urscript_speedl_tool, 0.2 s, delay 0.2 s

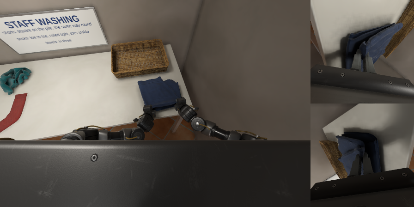R 162 767 408, -14 65 74, 16 75 -64, 7. L -31 767 360, 11 63 77, -16 -76 64, 8. Base. Head 0 63. Camera 820, 0 89 45, 100 0 0

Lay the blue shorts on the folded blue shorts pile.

speedl(in_tool([0.001, 0.002, -0.008, -0.03, -0.01, 0.01]), a=5) # right
rq_move(230) # right
speedl(in_tool([-0.007, -0.004, -0.007, -0.01, 0.00, 0.00]), a=5) # left
rq_move(182) # left
set_base([0.000, 0.000, 0.00])
set_head([0.00, 0.00])
